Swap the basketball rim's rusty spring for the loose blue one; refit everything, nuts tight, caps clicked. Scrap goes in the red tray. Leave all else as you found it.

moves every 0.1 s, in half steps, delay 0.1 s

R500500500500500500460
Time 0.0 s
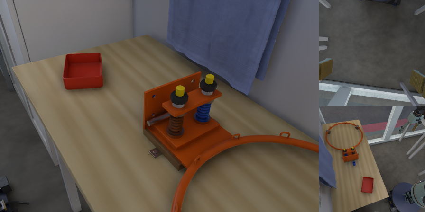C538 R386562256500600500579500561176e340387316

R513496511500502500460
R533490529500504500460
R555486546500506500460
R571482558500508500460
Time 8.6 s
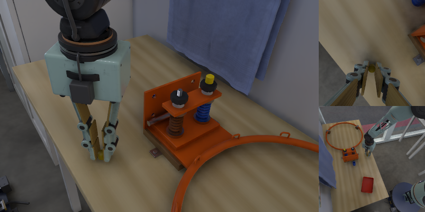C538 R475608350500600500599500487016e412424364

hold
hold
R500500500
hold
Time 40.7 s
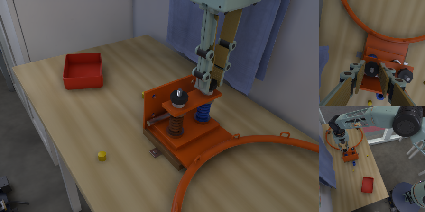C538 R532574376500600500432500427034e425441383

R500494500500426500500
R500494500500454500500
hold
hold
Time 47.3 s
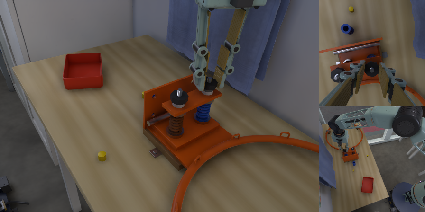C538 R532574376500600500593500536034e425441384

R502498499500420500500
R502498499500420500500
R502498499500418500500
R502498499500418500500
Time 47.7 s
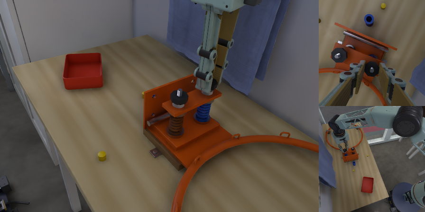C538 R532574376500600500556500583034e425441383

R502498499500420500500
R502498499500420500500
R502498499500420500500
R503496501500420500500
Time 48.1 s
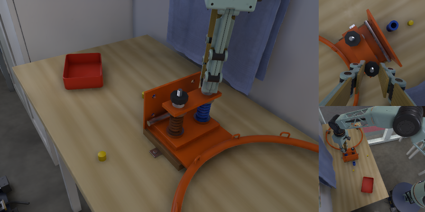C538 R532574376500600500498500600034e424441383

R503496501500420500500
R503496501500420500500
R502496499500420500500
R503496501500418500500
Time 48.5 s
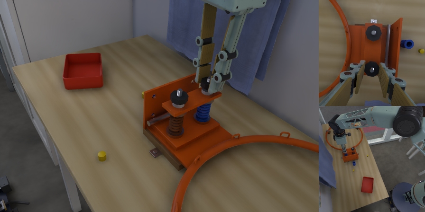C538 R532574376500600500441500581034e424441383

R501496502500418500500
R501496502500420500500
R501496502500420500500
R501496502500420500500
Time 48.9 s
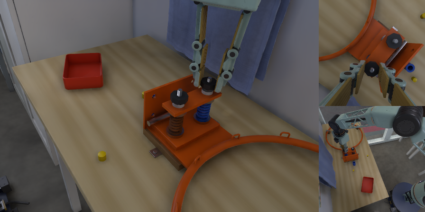C538 R532574376500600500405500532034e424441383

R501496502500420500500
R501496502500420500500
R501496502500420500500
R500494500500418500500
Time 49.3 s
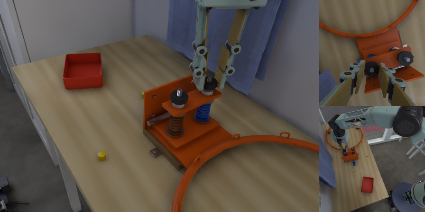C538 R532574376500600500404500472034e425441383

R500494500500420500500
R500496500500420500500
R500502500500420500500
R498502501500426500500
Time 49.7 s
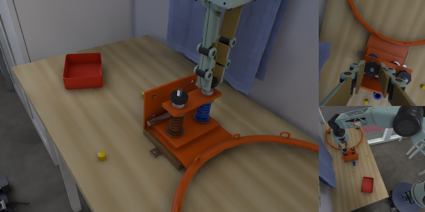C538 R532573376500600500438500422034e424441383

R498500501500452500500
hold
hold
hold
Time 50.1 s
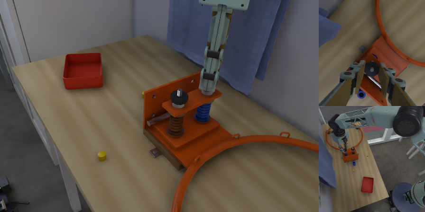C538 R532573376500600500470500405034e424441383

R500486500
R500470500
R500462500500508500500
R498468504500520500500
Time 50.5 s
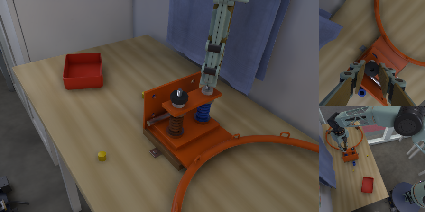C538 R532569376500600500468500405034e424439383

R491480512500546500500
R485488525498568501500
R479498538498576501500
R471504550501576502500
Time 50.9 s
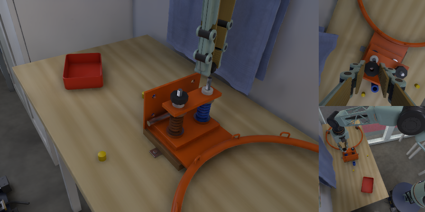C538 R530565380501600500435500424034e421435385

R467512554501574502500
R465518555501574502500
R467526554501576502500
R468532552501576502500
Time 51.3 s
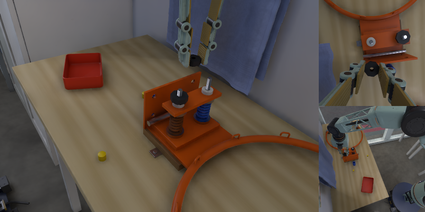C538 R523568392500600500404500471034e418429391

R470538548500578500500
R473542544500576500500
R476548542503576501500
R478554537503576501500
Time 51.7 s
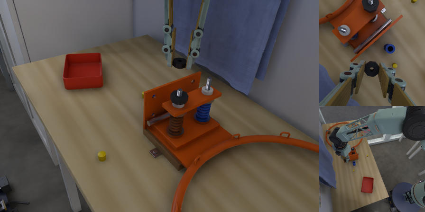C538 R517577402501600499404501529034e417428398

R481560530501576502500
R484562528500578500500
R487566522500580500500
R489568516502580499500
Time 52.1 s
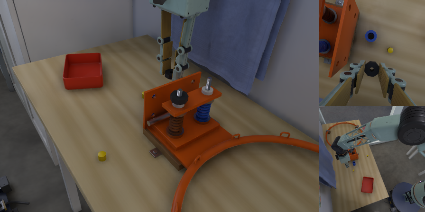C538 R513590409500600499437500577034e420432402

R493566511502580499500
R497562507501580497500
R498548504499570498500
R498536501500552500500
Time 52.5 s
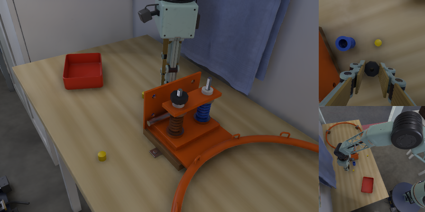C538 R511604411500600500491500600034e424440404

R501522502500532500500
R500510500502514499500
hold
hold
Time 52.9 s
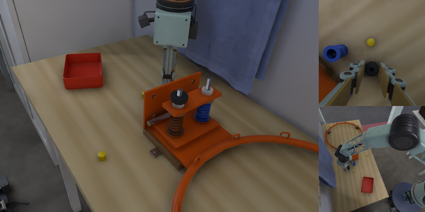C538 R511608411500600500512500599034e426443404

hold
R500502500498500501513
hold
hold
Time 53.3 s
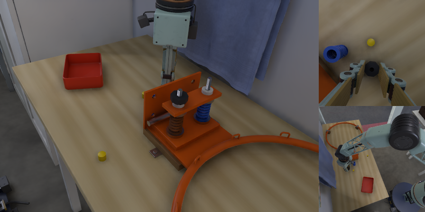C538 R511608411500600500512500599035e425443404

hold
hold
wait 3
R500476500
R500450500500508500500
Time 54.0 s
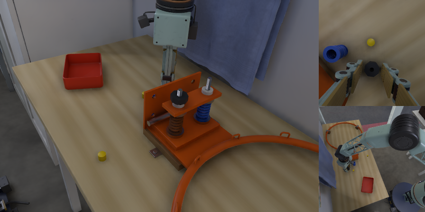C538 R511608411500600500512500599047e426443404

R500430496500534500500
R501430490500562500500
R500430481501576502500
R503428473501578502500
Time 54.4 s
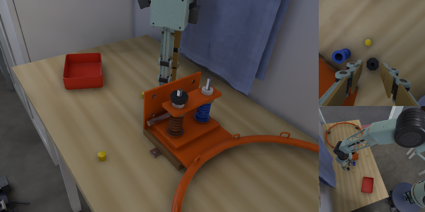C538 R511596410500600500536500593047e421435403

R504432463501578502500
R504436456500578500500
R504442449500578500500
R504444444501578502500
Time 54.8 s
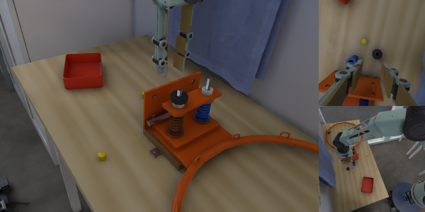C538 R512581402501600500582499557047e416426398

R504450440499576503500
R505456439499576503500
R508460435498578501500
R507464429498578501500
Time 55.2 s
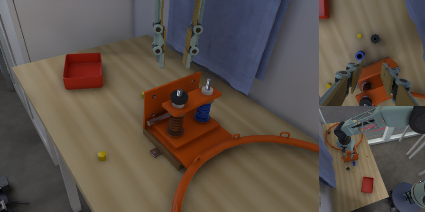C538 R513569390500600500600500502047e413422391

R504472428500576500500
R506478427500576500500
R506490431498578501500
R505502441498578501500
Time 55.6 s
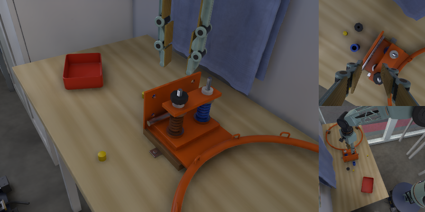C538 R514563374500600501584500446047e411420382

R504516456497576499500
R503524470497574499500
R502538487497558499500
R500548496497536499500
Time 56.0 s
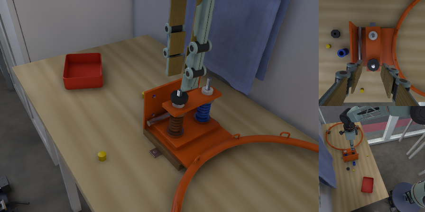C538 R515565364500600501541501409047e413423376

R500548500500516500500
R500536500
R499520498499500498500
R500504500
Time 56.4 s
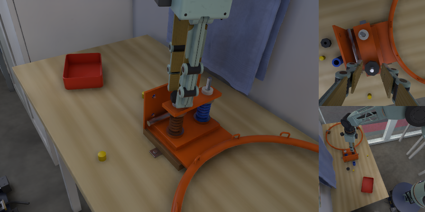C538 R515575363499600500525501403047e416428376

hold
R500500500
R498500501500500500460
R500500500500500500460
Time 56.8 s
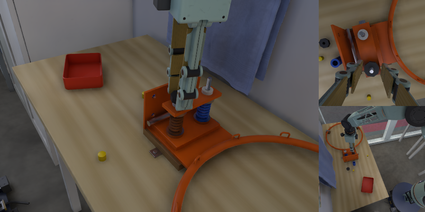C538 R515575363500600500525500403047e416428376

R500500500500500500460
R500500500500500500465
hold
hold
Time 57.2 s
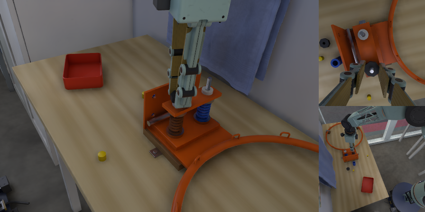C538 R515575363500600500525500403034e416428376

R500500500500494500500
R500500500500466500500
R500500500500434500500
R500500500500418500500
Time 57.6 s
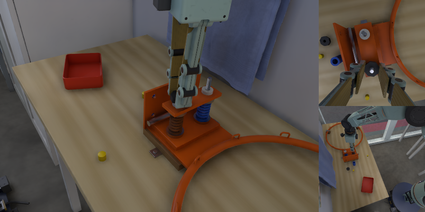C538 R515575363500600500535500406033e416428376

R500500500500416500500
R500498500500418500500
R500498500500418500500
R500498500500416500500
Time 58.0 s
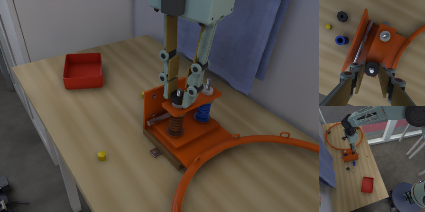C538 R515575363500600500583500444033e416427376

R500498500500416500500
R500498500500416500500
R500498500500418500500
R500498500500418500500
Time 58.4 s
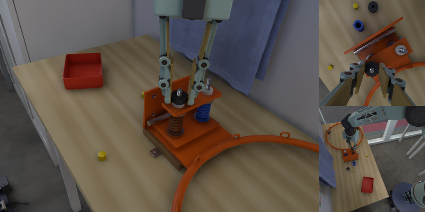C538 R515575363500600500600500504033e416427376

R502498499500418500500
R502498499500418500500
R502498499500416500500
R502498499500416500500
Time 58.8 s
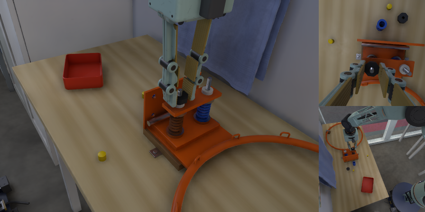C538 R515575363500600500579500561033e416428376

R502498499500418500500
R502496499500418500500
R502496499500416500500
R502496499500416500500
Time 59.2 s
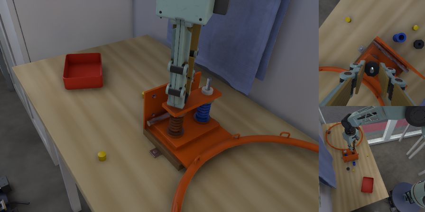C538 R515575363500600500527500596033e416428376

R502496499500418500500
R501496502500418500500
R501496502500416500500
R500496500500416500500
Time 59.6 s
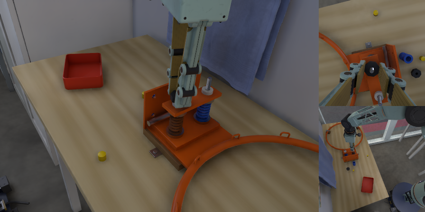C538 R515575363500600500466500594033e416428376

R502496499500418500500
R500496500500418500500
R500496500500416500500
R501496502500418500500
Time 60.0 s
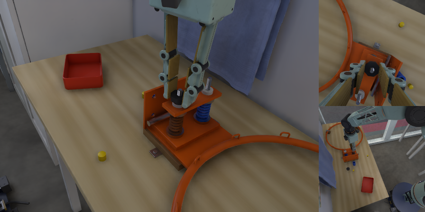C538 R515575363500600500417500556033e416428376

R501496502500418500500
R500494500500416500500
R500494500500416500500
R500494500500418500500
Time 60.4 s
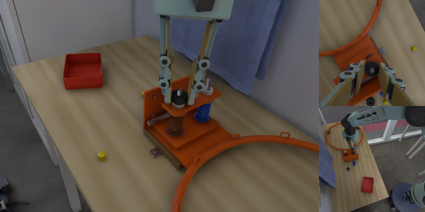C538 R515575363500600500400500496033e416428376

R500494500500418500500
R500494500500418500500
R500494500500418500500
R500494500500416500500
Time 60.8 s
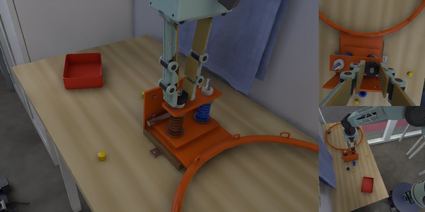C538 R515575363500600500421500438033e416427376

R500494500500422500500
R500494500500452500500
R500494500500484500500
hold
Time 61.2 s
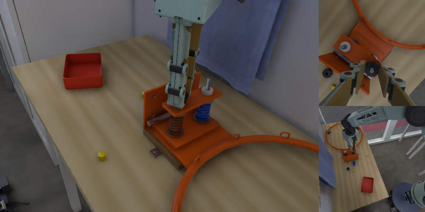C538 R515575363500600500463500407033e416427376

hold
R500496500500500500514
R500500500500506500500
R500500500500534500500
R500500500500564500500
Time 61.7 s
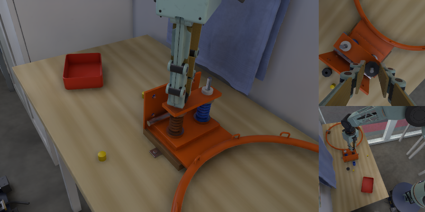C538 R515575363500600500462500407033e416427376

R500500500500580500500
R500500500500582500500
R500500500500580500500
R500500500500580500500
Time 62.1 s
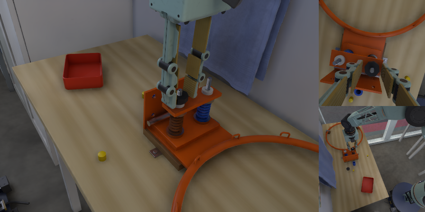C538 R515575363500600500420500440048e416428376

R500500500500580500500
R500502500500580500500
R500502500500580500500
R500500500500580500500
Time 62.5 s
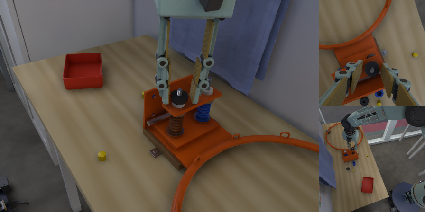C538 R515575363500600500400500497048e416428376

R500498500500580500500
R500500500500580500500
R500500500500582500500
R500500500500580500500
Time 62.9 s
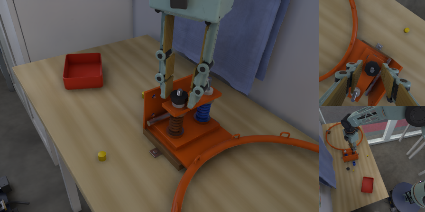C538 R515575363500600500416500555048e416428376

R500500500500580500500
R500500500500580500500
R500500500500580500500
R500500500500580500500
